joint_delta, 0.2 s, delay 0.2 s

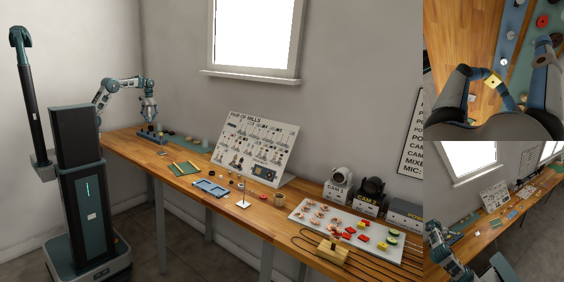R joints 77 11 29 69 1 82 32, 109 -607 1045, 0 1 -100, -52 -86 -1, 24, tips 0 -23 157, 109 0 150, 0 20 157, -107 0 150. Torso joints 589. Base. Camera -1672 407 1558, 69 -65 -33, -68 -73 2

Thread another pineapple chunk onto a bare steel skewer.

R495505512493484489536485t500504498i500500500m500494497r500500500
